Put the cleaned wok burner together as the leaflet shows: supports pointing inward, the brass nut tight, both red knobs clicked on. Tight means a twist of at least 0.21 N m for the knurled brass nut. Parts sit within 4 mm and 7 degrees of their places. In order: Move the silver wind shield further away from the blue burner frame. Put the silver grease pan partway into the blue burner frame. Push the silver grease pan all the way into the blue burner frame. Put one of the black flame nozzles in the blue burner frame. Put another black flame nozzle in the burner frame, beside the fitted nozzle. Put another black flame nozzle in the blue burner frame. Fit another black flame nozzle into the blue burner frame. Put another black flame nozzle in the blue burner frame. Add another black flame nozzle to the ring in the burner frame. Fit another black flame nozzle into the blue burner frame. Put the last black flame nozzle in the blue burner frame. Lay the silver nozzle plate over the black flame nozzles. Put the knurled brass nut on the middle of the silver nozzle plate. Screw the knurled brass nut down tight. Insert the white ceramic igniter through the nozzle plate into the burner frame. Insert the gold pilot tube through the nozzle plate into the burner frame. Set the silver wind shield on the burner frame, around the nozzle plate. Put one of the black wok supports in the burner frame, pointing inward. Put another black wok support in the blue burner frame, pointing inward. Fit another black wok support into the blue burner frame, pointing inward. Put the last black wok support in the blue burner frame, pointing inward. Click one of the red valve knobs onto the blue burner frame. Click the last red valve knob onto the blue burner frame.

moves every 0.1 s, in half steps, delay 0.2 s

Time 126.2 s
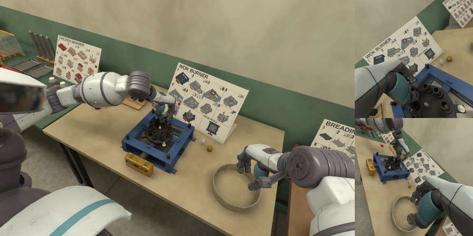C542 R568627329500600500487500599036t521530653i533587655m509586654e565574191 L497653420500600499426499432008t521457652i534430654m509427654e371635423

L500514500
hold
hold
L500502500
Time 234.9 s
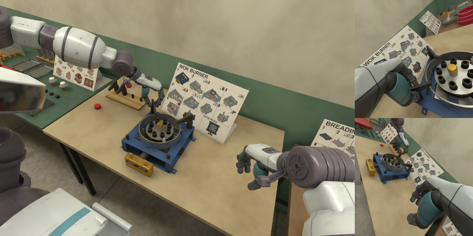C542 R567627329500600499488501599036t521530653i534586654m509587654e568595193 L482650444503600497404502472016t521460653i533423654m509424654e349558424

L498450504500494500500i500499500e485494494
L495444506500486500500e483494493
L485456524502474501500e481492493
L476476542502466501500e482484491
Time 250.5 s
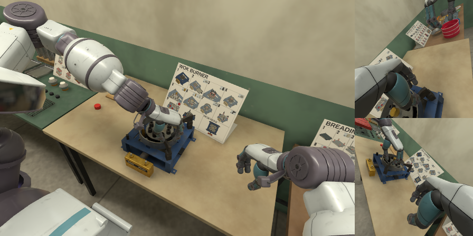C542 R567627329500600499488501599036t521530653i534586654m509587654e568595193 L502640381502600504406503466029t522467653i533418655m509417654e380556427

L490500596500460500500e481504501
L489502596500460500500e486506502
L489500596502460501500e490504502
L490502596502460501500e497502501
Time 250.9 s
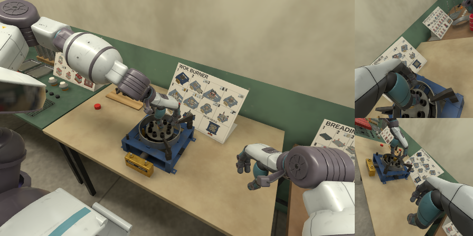C542 R567627329500600499488501599036t521530653i534586654m509587654e568595193 L500639400500600503417502444029t522467653i533417655m509417654e374556427

L490500596502460501500
L490502596500462500500e500500500
L489502596500462500500
L489502596502460501500
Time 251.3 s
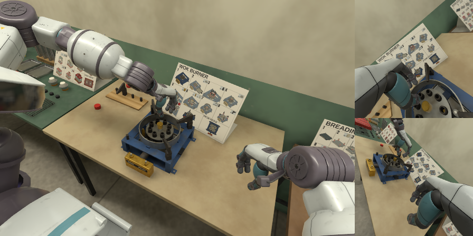C542 R567627329500600499488501599036t521530653i534586654m509587654e567594193 L498639420499600503436501423029t522467653i533417655m509417654e373557427

L489500594503460499500e515504501
L491500595503460499500e520504501
L490500596503462499500e518500500
L489502596500462500500
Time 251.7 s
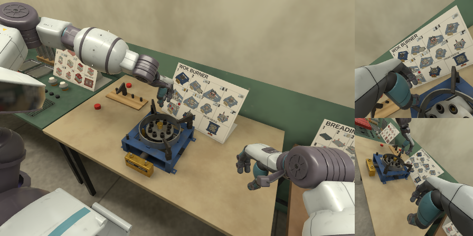C542 R567627329500600499488501599036t521530653i534586654m509587654e568595193 L495640439498600501459501409029t522467653i533417655m509417654e374558427

L487502595500462500500
L479502593502460501500
L469502590502460501500e515506501
L451500581503460499500e500500500
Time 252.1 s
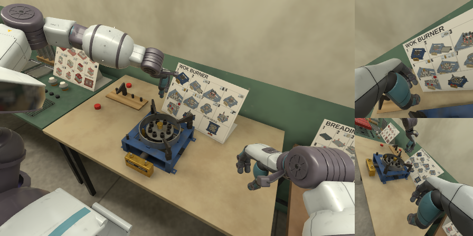C542 R567627329500600499488501599036t521530653i534586654m509587654e568595193 L493640458498600500485500401029t522467653i533417655m509417654e377559428

L437498569503462499500e482498500
L422498554503462499500e470500500
L414498543500462500500e466502500
L411502533500460500500e460502499
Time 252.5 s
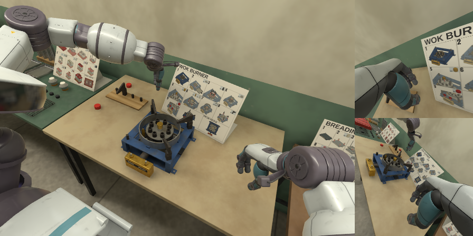C542 R567627329500600499488501599036t521530653i534586654m509587654e568595193 L484640474499600500513500401029t522467653i533417655m509417654e377561428

L408502529500460500500e455506499
L407500526500462500500e458502498
L406502525499462502500e456504497
L407500526499460502500e459504497
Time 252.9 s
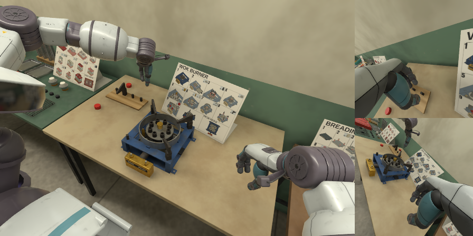C542 R567627329500600499488501599036t521530653i534586654m509587654e567595193 L466640482500600500540500408029t522467653i533417655m509417654e369561428

L408504529500460500500e465506498
L413512533500462500500e465512498
L416520540500462500500e473516500
L428536548499460502500e494522503
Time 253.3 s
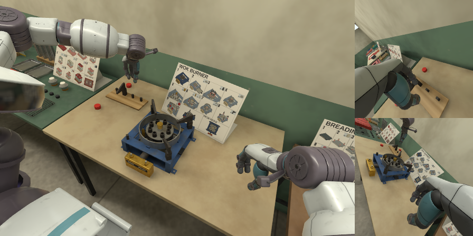C542 R567627329500600499488501599036t521530653i534586654m509587654e567594193 L447640487500600499563499422029t522467653i533417655m509417654e360562427

L440546554500462500500
L457550552500466500500
L470548545502472501500
L483540532502482501500
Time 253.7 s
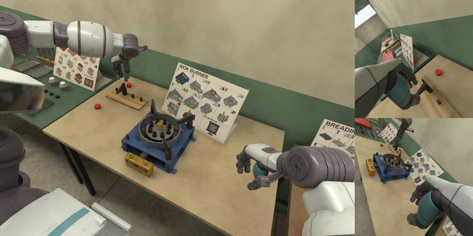C542 R567627329500600499488501599036t521530653i534586654m509587654e567595193 L432646496501600499582499442029t522467653i533417655m509417654e357566428

L491536518502492501500
L496520507
hold
hold
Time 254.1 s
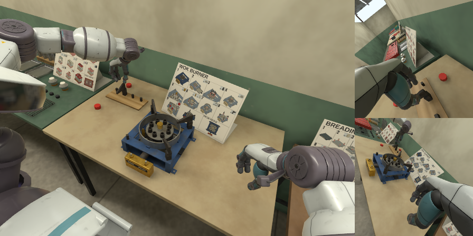C542 R567627329500600499488501599036t521530653i534586654m509587654e568595193 L428655504501600499589499454029t522467653i533417655m509417654e360573429

hold
hold
L504510502500498500500t500496500i500503500m500503500
L509520505t500494500i500505500m500505500e516506504
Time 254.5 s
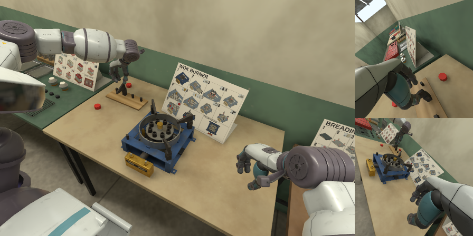C542 R567627329500600499488501599036t521530653i534586654m509587654e568595193 L427656504501600500589499454029t522467653i533417655m509417654e360573429

L507534504m500505500e514512503
L504538502t500496500i500505500m500505500e508514502
L501538498t500496500i500505500m500505500e505518503
L502526501i500505500m500505500e502514501
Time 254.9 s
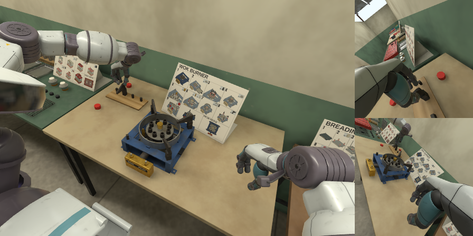C542 R567627329500600499488501599036t521530653i534586654m509587654e568595193 L428661504501600500589499455019t522461653i533422655m509422654e363574430

L500516500t499496500i500505500m500505500e502508501
Lt499496500i500505500m500505500
Lt500496500i500505500m500505500
Lt500497499i500502499m500502499
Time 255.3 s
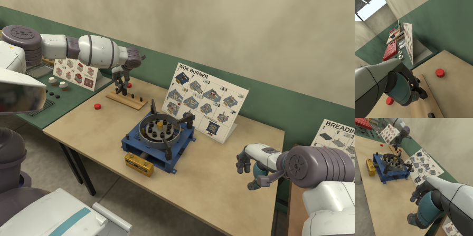C542 R567627329500600499488501599036t521530653i534586654m509587654e568595194 L428666505501600500589499455009t521457653i533428655m509428655e363578430

Lt501490497i499504498m500504497
Lt502483494i499507497m499507496
Lt502482494i498509497m499508496
Lt502482494m499509496
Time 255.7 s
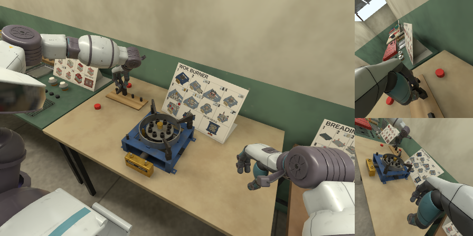C542 R567627329500600499488501599036t521530653i534586654m509587654e568595194 L429666504501600500589499455006t521456653i533430655m509429654e363577430

hold
Li499509497
hold
hold
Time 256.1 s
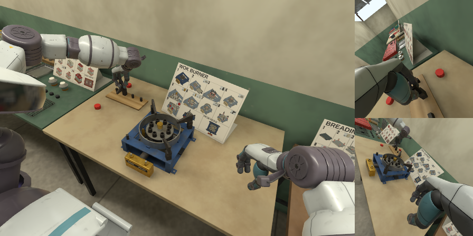C542 R567627329500600499488501599036t521530653i534586654m509587654e568595194 L429666505501600500589499455005t521455653i533430655m509430654e364577430

L500480500
L500460500
L502434492
L505426482500506500500e486458493
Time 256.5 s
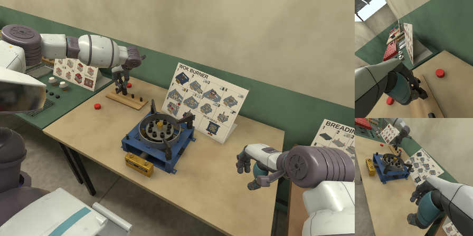C542 R567627329500600499488501599036t521530653i534586654m509587654e568595194 L429664505501600500589499455005t521455653i534430655m509430654e363577430

L506432476500518500500
L507452474499532502500
L506466476499538502500
L506472476500540500500
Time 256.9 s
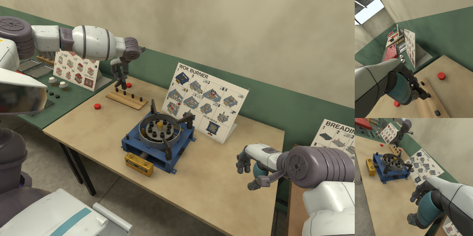C542 R567627329500600499488501599036t521530653i534586654m509587654e568595194 L430651501501600500585500448005t521455653i534430655m509430654e360570429

L507472474500540500500
L507472470500540500500e456478486
L509474469500540500500
L510476467500540500500
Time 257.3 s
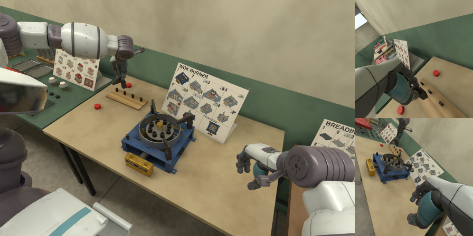C542 R567627329500600499488501599036t521530653i534586654m509587654e568595194 L431646496500600500567500426005t521455653i534430655m509430654e350566426

L509482466498540499500
L509482466498540499500
L507486465498540499500e455492483
L510486464501540498500
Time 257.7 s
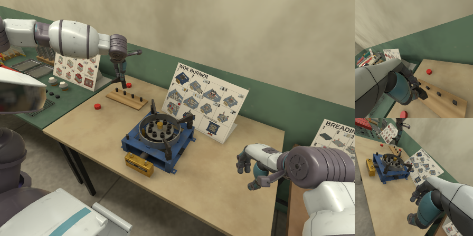C542 R567627329500600499488501599036t521530653i534586654m509587654e568595193 L433641489500600500544501410005t521455653i534430655m509430654e342564424

L510486463501538498500
L510490463498538499500
L510492464498540499500
L510494464500540500500e459504483
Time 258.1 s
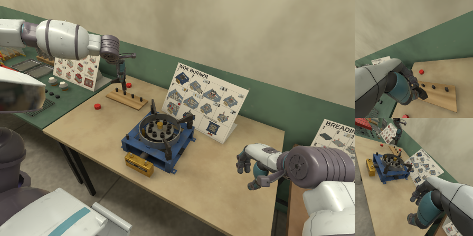C542 R567627329500600499488501599036t521530653i534586654m509587654e568595193 L435639482500600501518501402005t521455653i534430655m509430654e333563420

L509494462501540498500e462502482
L510492463499540497500
L509496462498540499500
L510498463498540499500
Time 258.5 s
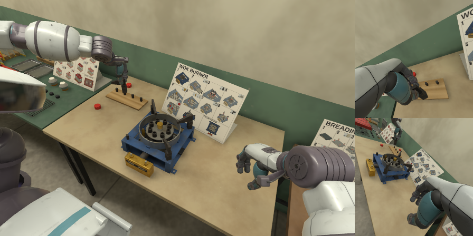C542 R567627329500600499488501599036t521530653i534586654m509587654e568595193 L437638475501600501490501401005t521455653i534430655m509430654e325564417

L510500463498540499500
L510498464498540499500e473506486
L510498464498540499500e473504486
L510498463498540499500i498510496e475506487
